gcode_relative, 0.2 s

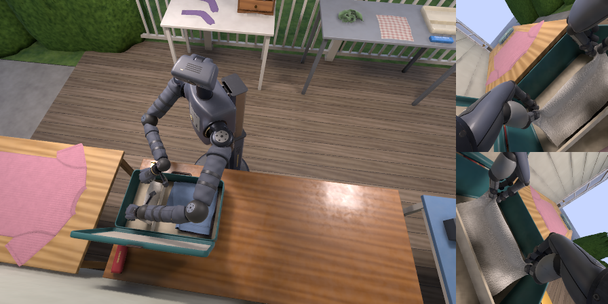R 495 70 111, 13 -21 -97, 99 -8 15, 0, tips 15 34 124, 21 48 125, 2 46 125, -13 47 122, -28 49 109. L 600 225 112, 6 0 -100, -70 71 -4, 0, tips 16 -37 125, 22 -51 126, 8 -50 126, -13 -47 122, -28 -49 109. Base. Camera 293 711 1392, -21 -41 -88, -89 46 0

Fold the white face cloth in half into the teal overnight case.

T1 G91 G1 X0.3 Y0.1 Z1.8
T2 G91 G1 X1.1 Y-0.3 Z1.7 A0.0 B0.0 C0.0 S0.4
